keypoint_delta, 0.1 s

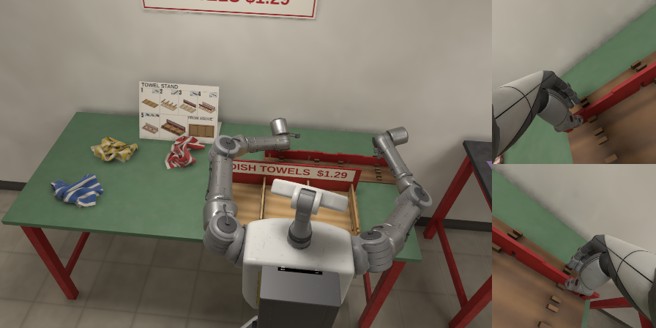R 669 1278 1397, 0 100 0, 10 0 100, 25, tips 15 30 135, 25 71 135, 7 71 136, -11 71 131. L 192 1279 1445, 0 100 0, -11 0 -99, 25, tips 15 -30 135, 25 -71 136, 6 -71 135, -11 -71 132. Base. Camera 1363, 1 70 72, 100 -1 0

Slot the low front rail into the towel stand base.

R500514500499499495501499504t500500500i500500500r500500500 L500513499500501497500501506t500501500i500500500 B500500500
